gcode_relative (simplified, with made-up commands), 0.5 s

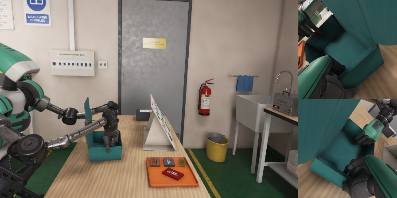R 582 -112 61, 0 -4 -100, -5 100 -4, 12, tips 15 42 123, 24 69 125, 6 69 125, -10 42 58, -22 41 53. L 571 122 16, 1 8 -100, 7 99 8, 7, tips 16 -27 125, 22 -49 124, 6 -49 123, -10 -44 56, -22 -42 51. Base. Camera 664 -1174 546, 11 97 -20, 99 -11 3

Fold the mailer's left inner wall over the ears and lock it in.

T1 G91 G1 X-0.9 Y9.2 Z-9.0 A-12.5 B-0.3 C0.8 S9.1
T1 M100 (thumb) -1.5 -9.5 2.2
T1 M100 (index) -0.1 8.1 1.1
T1 M100 (middle) 0.1 6.9 1.0
T1 M100 (ring) 0.2 -1.2 1.2
T2 G91 G1 X0.0 Y0.0 Z0.0 A0.0 B0.0 C0.0 S0.0
